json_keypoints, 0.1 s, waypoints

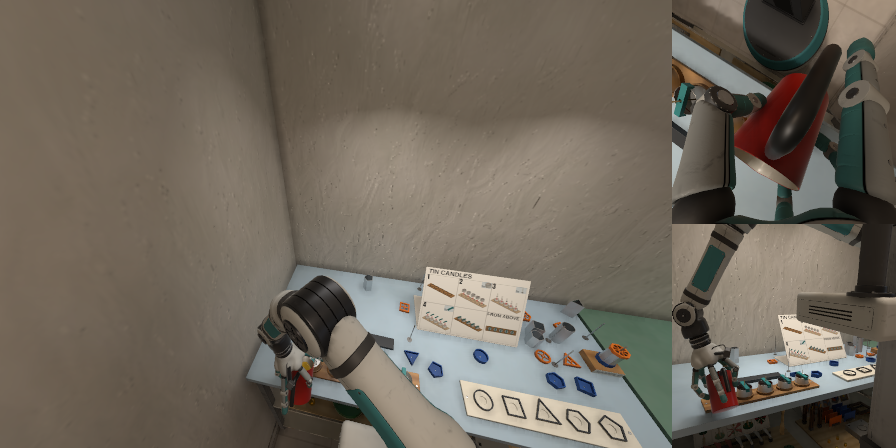R 317 392 943, -13 -32 -94, 41 85 -34, 77, tips 0 -46 146, 99 -33 140, 26 38 146, -27 39 146, -89 -29 145. Base. Camera 28 208 1854, 79 15 -59, 19 -98 0
{"arm": {"points": [332.6, 429.8, 1056.2, 297.6, 350.8, 959.9, 337.1, 433.2, 926.9], "thumb": [0.0, -45.7, 146.2], "index": [99.4, -32.6, 140.3], "middle": [26.5, 37.9, 146.2], "ring": [-27.2, 39.3, 146.4], "little": [-89.3, -28.9, 145.5]}, "base": [0.0, 0.0, 0.000]}

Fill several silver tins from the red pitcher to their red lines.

{"arm": {"points": [332.8, 429.5, 1052.2, 300.6, 356.7, 953.3, 334.4, 427.1, 925.3], "thumb": [0.0, -19.5, 137.3], "index": [100.4, -32.6, 139.8], "middle": [13.7, 18.6, 139.2], "ring": [-13.6, 18.8, 139.4], "little": [-89.2, -28.9, 145.5]}, "base": [0.0, 0.4, 0.000]}
